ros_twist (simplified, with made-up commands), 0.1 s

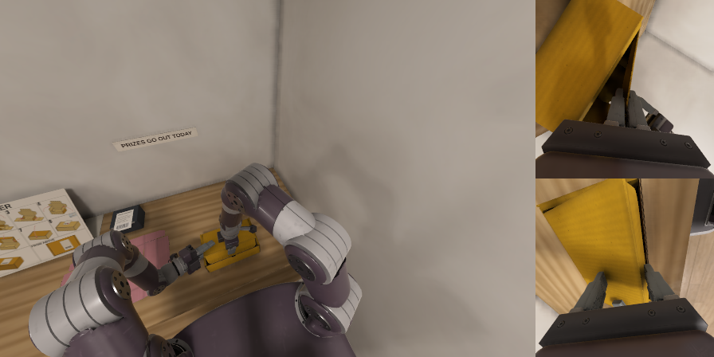R 400 8 119, 15 14 -98, -99 0 -15, 66. L 421 81 111, 42 -88 -23, 38 -6 92, 9. Base. Camera 19 -27 859, 66 -25 -71, -35 -94 0

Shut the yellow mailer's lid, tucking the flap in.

right_twist: {linear: {x: 0.000, y: 0.000, z: 0.000}, angular: {x: 0.00, y: 0.00, z: 0.00}}
right_gripper: {position: 0.065}
left_twist: {linear: {x: 0.000, y: 0.000, z: 0.000}, angular: {x: 0.00, y: 0.00, z: 0.00}}
left_gripper: {position: 0.000}
cmd_vel: {linear: {x: 0.000, y: 0.000}, angular: {z: 0.00}}
